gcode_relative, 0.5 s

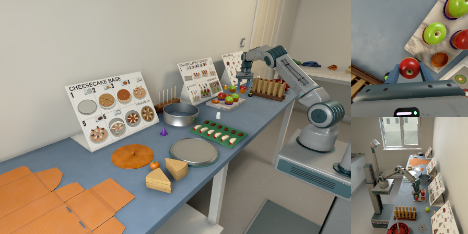R 613 -358 89, -1 0 -100, 73 68 -1, 52. Base. Camera 0 1135 544, 58 -70 -42, -76 -65 3

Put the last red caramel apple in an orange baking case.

G91 G1 X68.9 Y54.6 Z-2.9 A0.0 B0.0 C0.0 S42.1
